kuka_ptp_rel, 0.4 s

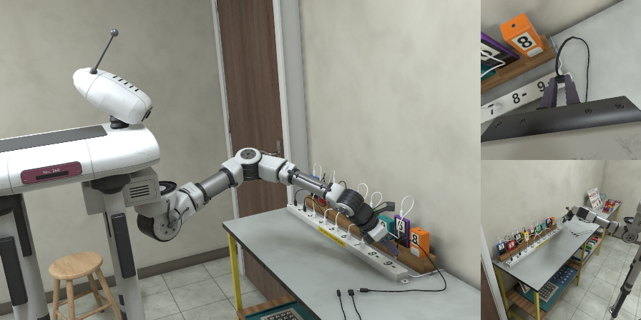R joints -20 107 110 85 -75 -51 -63, 917 -217 113, 59 -13 -80, -22 -98 -1, 16. Torso joints 612. Base. Camera 29 -1390 822, 32 91 -26, 93 -35 -10

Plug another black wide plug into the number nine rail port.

PTP_REL {A1 0.16, A2 -2.91, A3 4.19, A4 3.55, A5 19.39, A6 -3.57, A7 -22.46}
GRIP(0.3)
